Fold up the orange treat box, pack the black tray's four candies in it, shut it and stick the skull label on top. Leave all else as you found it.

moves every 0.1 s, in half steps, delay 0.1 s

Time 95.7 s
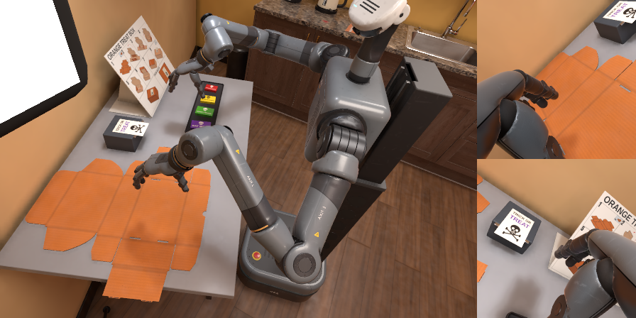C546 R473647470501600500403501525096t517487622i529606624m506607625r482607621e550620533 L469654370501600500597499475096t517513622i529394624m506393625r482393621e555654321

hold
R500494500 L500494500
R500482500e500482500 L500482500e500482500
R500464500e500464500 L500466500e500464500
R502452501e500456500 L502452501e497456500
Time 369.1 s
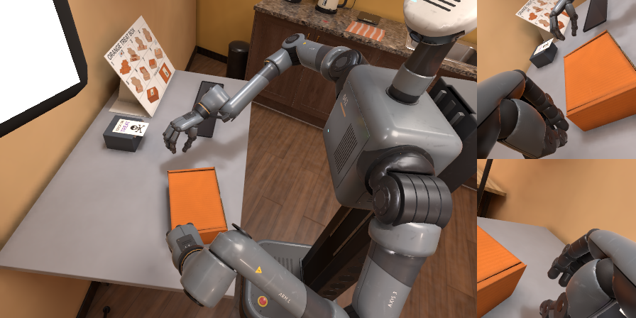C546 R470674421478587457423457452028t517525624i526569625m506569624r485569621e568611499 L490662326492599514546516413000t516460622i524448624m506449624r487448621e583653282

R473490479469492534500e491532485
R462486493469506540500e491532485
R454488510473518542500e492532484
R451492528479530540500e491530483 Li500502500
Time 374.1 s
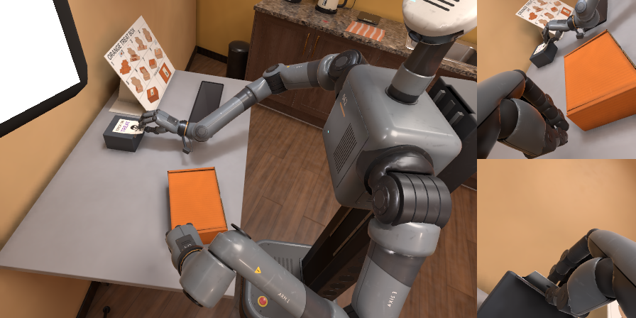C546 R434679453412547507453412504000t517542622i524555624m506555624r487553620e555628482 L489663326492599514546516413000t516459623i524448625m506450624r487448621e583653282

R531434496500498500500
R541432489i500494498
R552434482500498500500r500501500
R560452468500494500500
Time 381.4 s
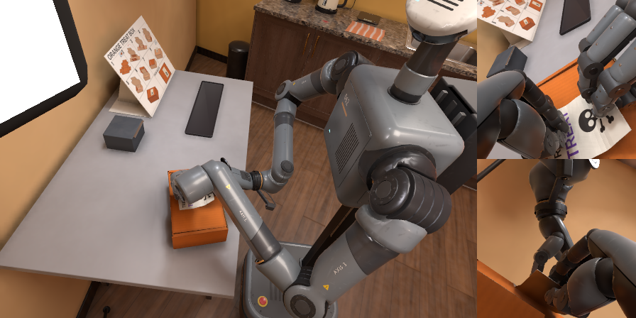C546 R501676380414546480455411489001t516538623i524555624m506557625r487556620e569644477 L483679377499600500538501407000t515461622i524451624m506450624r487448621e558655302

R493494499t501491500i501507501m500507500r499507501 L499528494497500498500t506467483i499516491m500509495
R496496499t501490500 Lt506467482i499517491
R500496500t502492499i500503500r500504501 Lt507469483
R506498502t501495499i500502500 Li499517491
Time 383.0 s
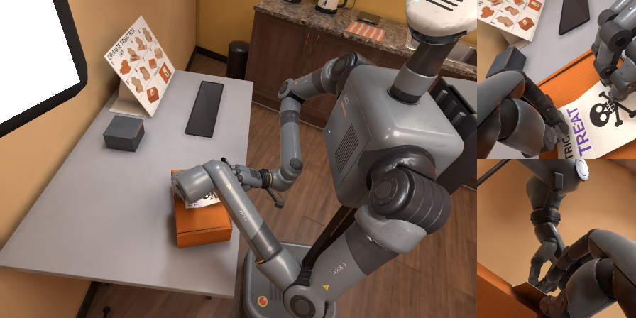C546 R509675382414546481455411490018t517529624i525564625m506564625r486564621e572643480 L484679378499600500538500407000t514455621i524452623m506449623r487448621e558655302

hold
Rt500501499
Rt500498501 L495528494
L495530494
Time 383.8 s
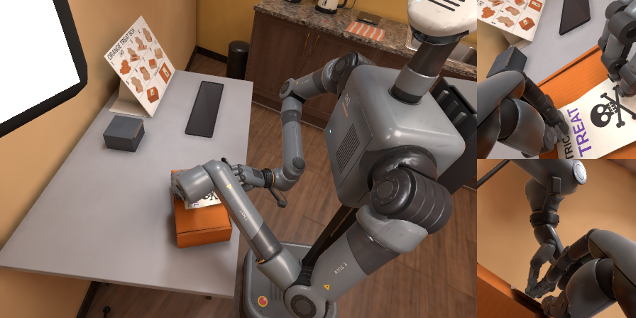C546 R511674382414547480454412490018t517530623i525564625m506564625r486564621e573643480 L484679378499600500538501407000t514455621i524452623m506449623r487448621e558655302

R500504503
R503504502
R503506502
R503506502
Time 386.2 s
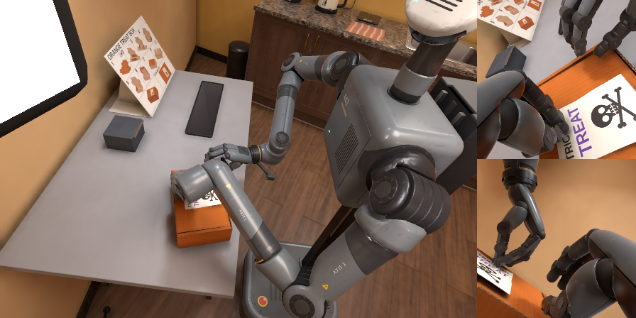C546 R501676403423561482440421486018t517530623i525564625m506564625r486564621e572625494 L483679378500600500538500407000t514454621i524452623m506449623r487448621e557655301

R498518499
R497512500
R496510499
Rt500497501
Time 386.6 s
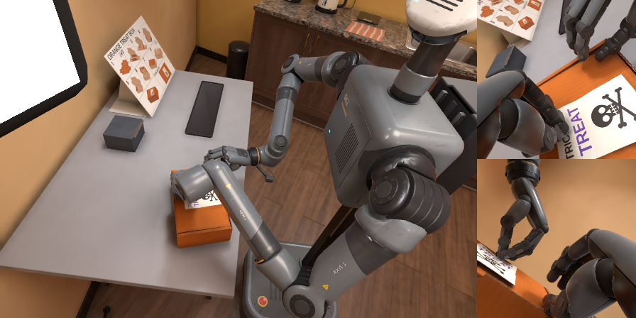C546 R501678403423561482440421486014t517533623i525564625m506564625r486564621e572626493 L483679378499600500538500407000t514454621i524451623m506449624r487448621e557655301

R496506499t500495501
Rt500494501 Lt507474486i499516492m500509496
R496506499t500493501 Lt506481490i499511495m500506498
R496512499 L495512494t506489494i499507497m500504499
R496518499t499492502 L495510494t504496497i500502499m500501500
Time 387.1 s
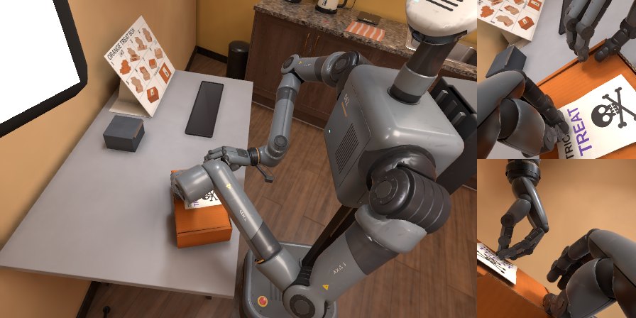C546 R501678402423561482440421486014t517534622i525564625m506564625r486564621e572626493 L483679377499600500538500407000t514455621i524451624m506449624r487448621e557655301

Rt499491502 Lt503504500i500498501m500499501
Rt499488503 Li500498501
R496514499t499486503 Lt502502500i500497501
Rt500485503
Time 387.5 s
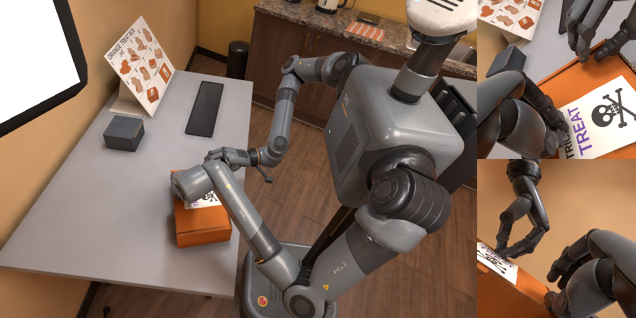C546 R501678402423561482440421486012t517536622i525564625m506564625r486564621e572627493 L483679377499600499538500407000t515460621i524450624m506449624r487448621e557655301

Rt500483503
Rt500482503
Rt500480503
Rt500479503 L502510497
Rt500478503 L511508499
Rt500477503 L522508502m500500501
Rt500477503 L529508505
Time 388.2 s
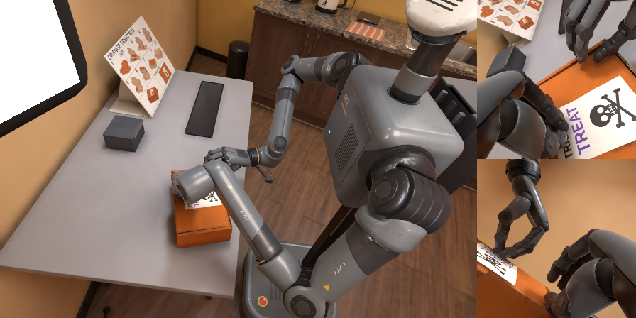C546 R501678402423561482441421486013t517535622i525564625m506564625r486564621e572627493 L485679377499600499538500407000t516460621i524449624m506449624r487448621e559656301

Rt500476503 L534508506
Rt500475503 L534508506
Rt500474502 L534508506t501499500i500500501m500501500
Rt500473502 L532508504
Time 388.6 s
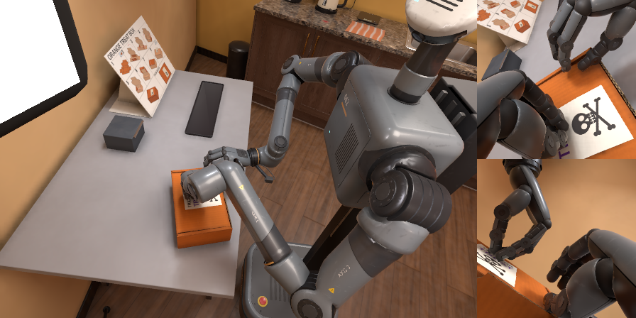C546 R501678402423561482441421486014t517534623i525564625m506564625r486564621e572627493 L493679379499600499538500408000t516460621i524448625m506449625r487448621e564657300

Rt500473502 L534508506t502493498i500504499m500502499
Rt500472502 L534508506t502488496i499507497m500503498
L532506504t501496499i500502499m500500499
Rt500472502 L530506503t501500500i500499500m500499500
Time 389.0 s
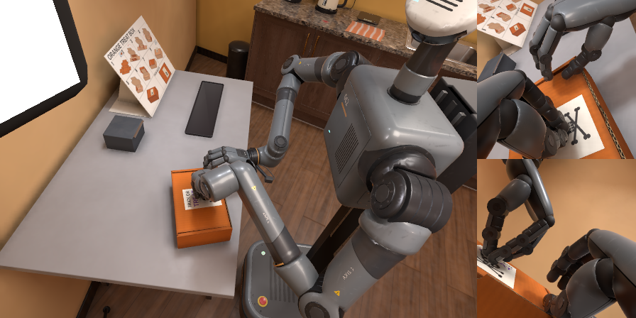C546 R500678402423561482441421486015t517532623i525564625m506564625r486564621e572627493 L500679380499600499538500407000t516459621i524450625m506450624r487448621e569659298

Rt500471502 L525506504
L518508503m500501500
Rt500470502 L507506501
L501506498
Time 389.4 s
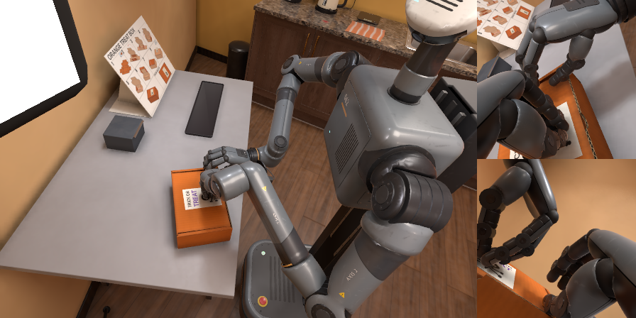C546 R500678402423561482441421486016t517532623i525564625m506564625r486564621e572627493 L505679381499600499538500407000t517460622i524449625m506450624r487448621e572659298

Rt500469502
hold
R499522502t500469502
L498508499t500505501i501494501m500494501r499494500
Rt500468501 Lt500515501i501486501m500486501r499489500
Lt500522501i502477501m500480502r498478501
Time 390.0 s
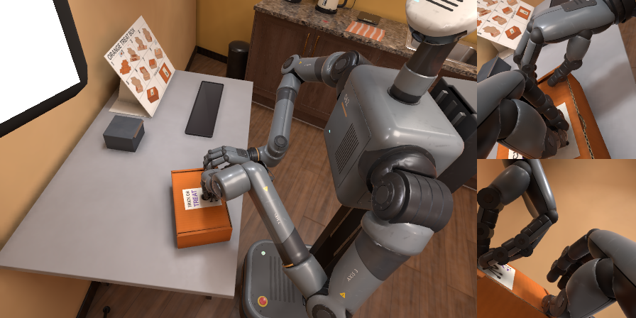C546 R500677402423560482441420486016t517531624i525564625m506564625r486564621e572626493 L505679381499600499538500407000t517462622i524448625m506448624r487446621e572659298

Li502476501m500478501r498483500
Rt500467500 Li502479500m500482500r499488499
Li502484499m500485499r500495499
L494506501i501488499m500489499
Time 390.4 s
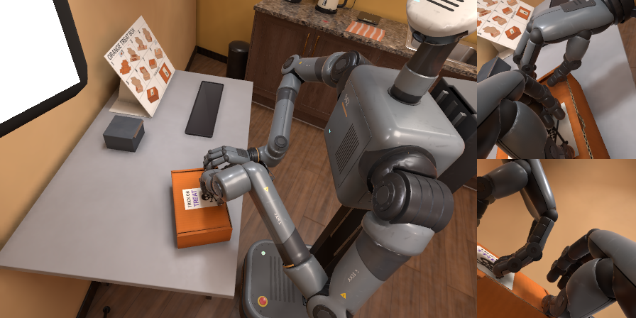C546 R500677402422560482441420486017t517531623i525564625m506564625r486564621e572626493 L506679381499600500538500407039t517482623i526426625m506427624r485427621e572659298

Lt500500501
L497506500t500499501i500497500
Li500501500m500499501
Rt499468501 Li500504500m500501501
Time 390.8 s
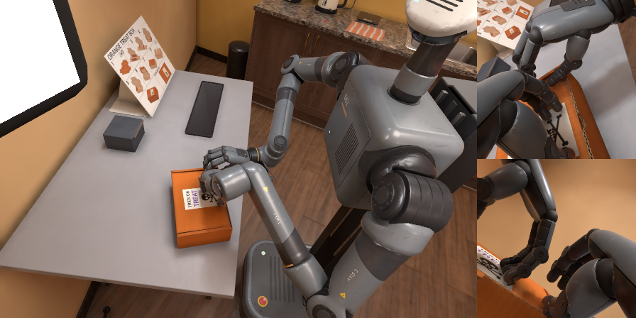C546 R500677402423561482441420486017t517530623i525564625m506564625r486564621e572626493 L506680381500600499538499407048t516482623i527417624m506418623r485425621e572659298

L496508499i499507500m500503501
Li499506501m500504501
Lt501498500m500504502
Lm500505501
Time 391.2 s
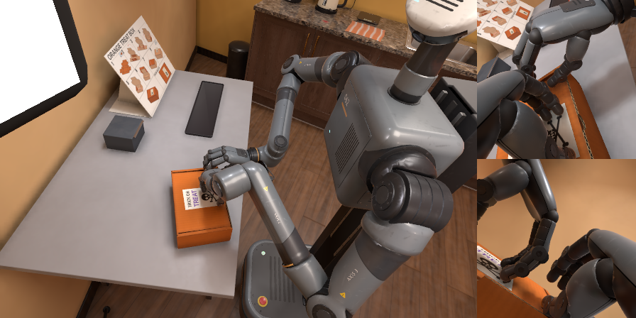C546 R500677402423560482441420486017t517530623i525564625m506564625r486564621e572626493 L505679381499600500538500407043t517482624i526425625m506421625r485425621e572659298

L494508495t501497500m500500501r500501500
L485508493t501492499i500504500m500502500r500499500
Rt499469501 L472508491t500491498i500505499
L463508489t500491498i500505499m500503499r500499500
L459508488t500494499i500504499m500503500
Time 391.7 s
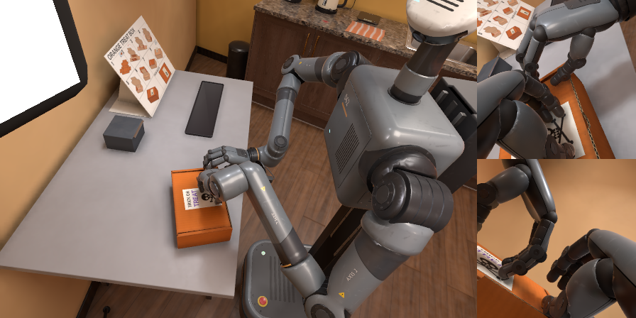C546 R500677402422560482441420486017t517530623i525564625m506564625r486564621e572626493 L502679380499600500538500407032t518475623i526429624m506424624r485424621e569658298

L456508489t499508502i500495501m500501501
Rt498469501 L456508489i501493501
L456508489t499511501i501491501
L455510486t498509500m500498501
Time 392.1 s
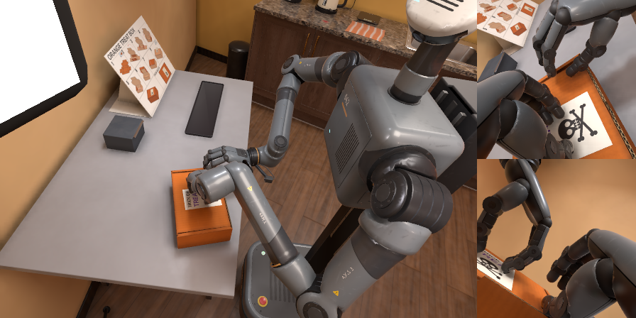C546 R500677402422560482441420486017t517530623i525564625m506564625r486564621e572627493 L494679379500600500538500407034t519477623i526426625m506426624r485424621e563657299

L457510487t498507500
L457510487
L463510489t498502500m500497501
L473510492t499499500
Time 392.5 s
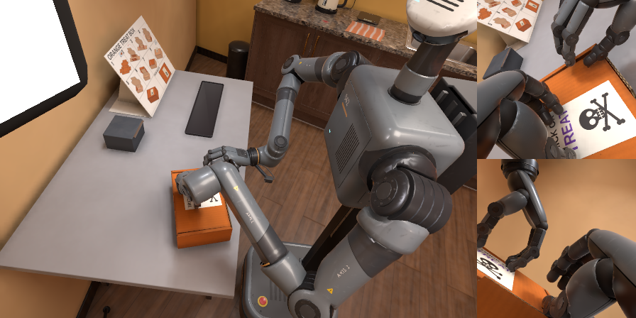C546 R500677402422560482441420486017t517530623i525564625m506564625r486564621e572627493 L486679377500600500538500407044t517485624i526422625m506426624r485424621e558655300

L484510495t500497500i500501501m500496502
hold
Rt498470501 L492510497t501497500i500502501
Lt501497500
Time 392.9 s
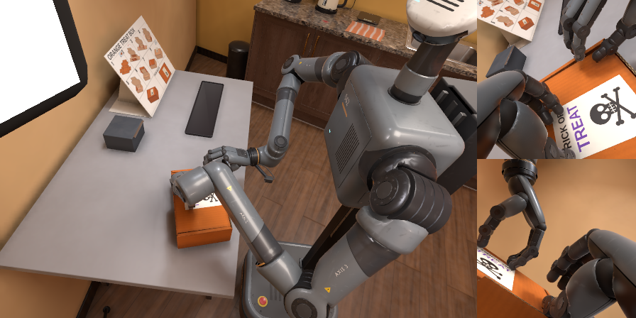C546 R500677402422560482441420486017t517530623i525564625m506564625r486564621e572627493 L484679376499600500538500407042t516483624i526423626m506426625r485424621e558655300

Rt499465500i500504500m500504500r500504500 L492510497t501501500i500499500m500493501r500497500
R499520502t499458498i501510500m500510500r499510500 L492500497t500508500i501492499m500486500r499491500
R499516502t500451496i501515500m500515500r499514500 L494488495t500509500i501490499m500483500r499491500
R500510503 L496470489t500508500
R505506504t501456495r499507500 L498462476500498500500t500504500i500498500m500499500
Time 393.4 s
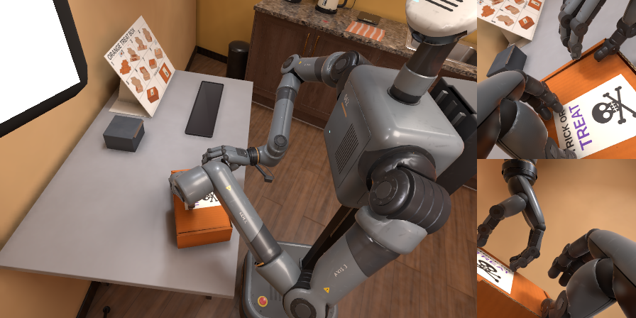C546 R499675402422560482441420486040t517521624i526577625m506578625r485577621e572626494 L483675375500600499538499407061t517490624i527414625m506410625r484416621e556654299

R505496504t501463495 L500468457503494502500m500505500
R508482506t501468495i500501500r500502500 L502480438504492501500
R508472519t500477496 L503488427506494502500
R507464536499500502500t500488497 L504494422506494502500
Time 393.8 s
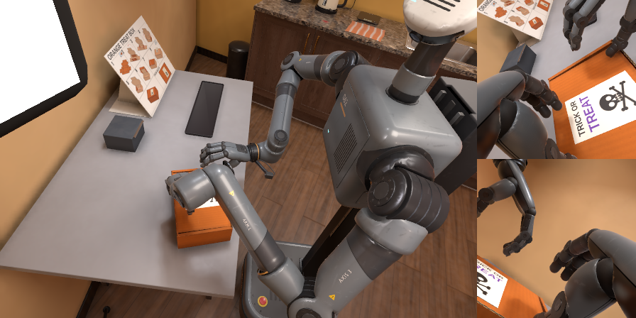C546 R500670404423562482440421486068t519496622i527580625m506580625r484580621e573621496 L483670362498600503542503409061t517492624i527415625m506414625r484415621e562653292

R508468562499500504500t499501498 L504496422505492504500
R511478584501500506500t498516502 L503496424505490504500e544498473
R511484594499500507500t498519503 L503496421506492502500e543498477
R511488594497500508500t499516502 L503496421504492501500
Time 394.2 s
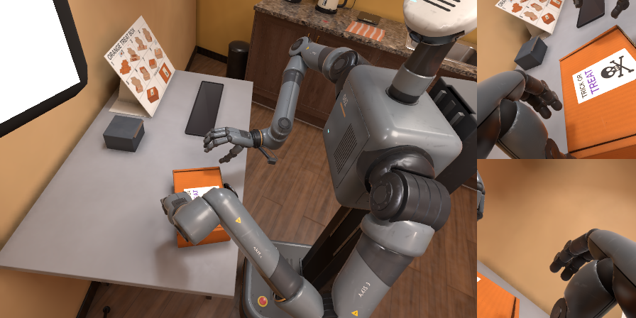C546 R502665418421559482443419486063t518500622i527580625m506580625r484580621e582606504 L484669347496600507547508412060t517492624i527415625m506415625r484415621e572653285

R510492591498500506500 L502496426504492501500
R509494583499502504500t500504500 L503498434504492501500
R507496563499502504500 L502498451503494502500
R504498541 L500498467
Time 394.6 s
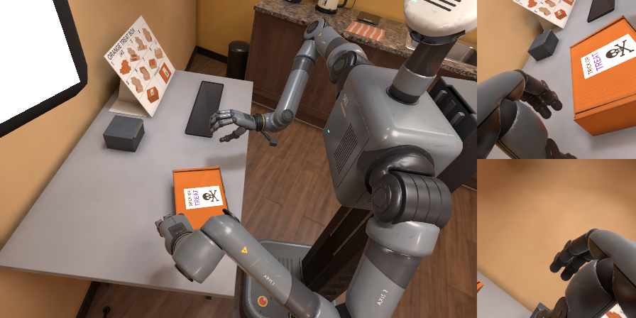C546 R505662438419556481446417488051t517513623i527580625m506580625r484580621e591593506 L484668332494599511552512416060t517492624i527415625m506415625r484415621e579652281

R500500520 L499500484
hold
R500500500
hold
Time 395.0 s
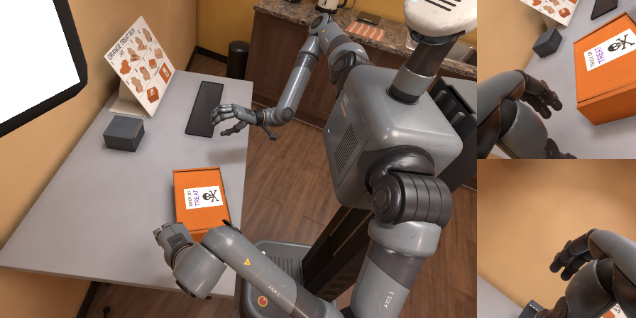C546 R505662441419555481446416488050t517513624i527580625m506580625r484580621e591592506 L484668329493599511553513416060t517492624i527415625m506415625r484415621e580651280

hold
hold
hold
hold
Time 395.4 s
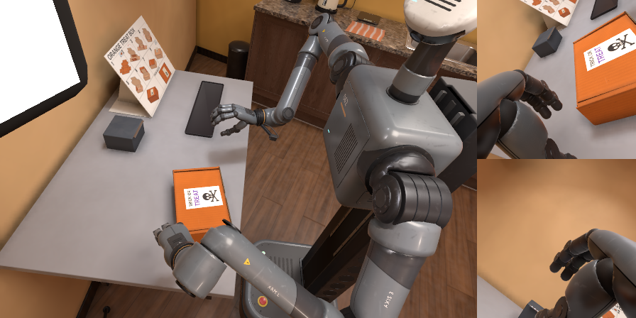C546 R505662441419555481446416488050t517513624i527580625m506580625r484580621e591592506 L484668329493599511553513416060t517492624i527415625m506415625r484415621e579651280

hold
hold
hold
hold
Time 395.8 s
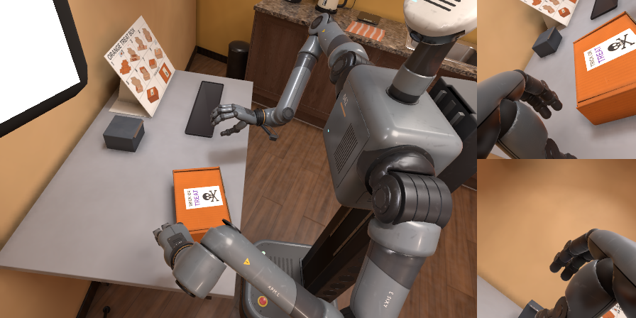C546 R505662441419555481446416488050t517513624i527580625m506580625r484580621e591592506 L484668329493599511553513416060t517492624i527415625m506415625r484415621e579651280

hold
hold
hold
hold
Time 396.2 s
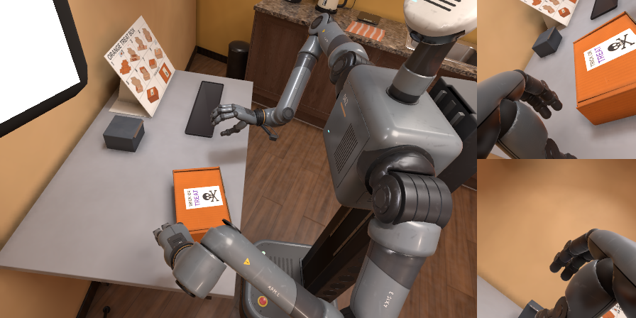C546 R505662441419555481446416488050t517513624i527580625m506580625r484580621e591592506 L484668329493599511553513416060t517492624i527415625m506415625r484415621e579651280

done
